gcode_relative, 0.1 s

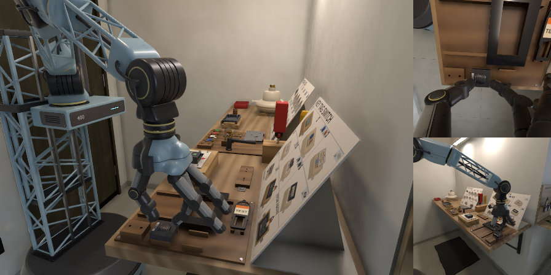R 787 -430 60, 0 0 -100, 99 13 0, 30, tips 0 -28 176, 30 125 157, 0 25 178, -30 123 159. Base. Camera 1051 -843 384, -36 88 -30, 93 37 -1

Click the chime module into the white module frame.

G91 G1 X0.2 Y0.7 Z-3.7 A0.0 B0.0 C0.0 S29.3
